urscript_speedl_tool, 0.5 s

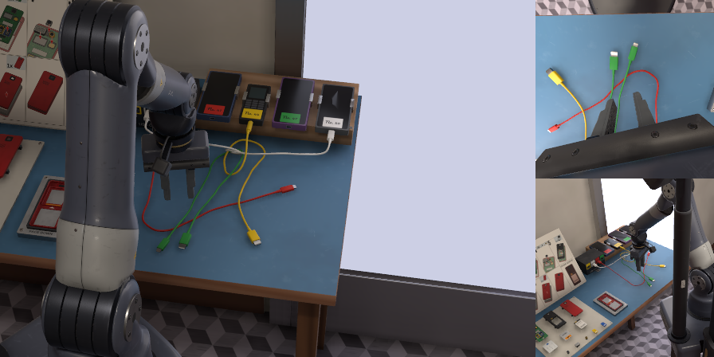R -146 1120 1116, 0 100 0, -99 0 -12, 30. Base. Camera 1193, 1 70 72, 100 -1 0

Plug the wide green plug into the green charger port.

speedl(in_tool([0.097, -0.013, 0.067, 0.00, 0.01, 0.32]), a=5)
rq_move(186)
set_base([0.000, 0.000, 0.000])
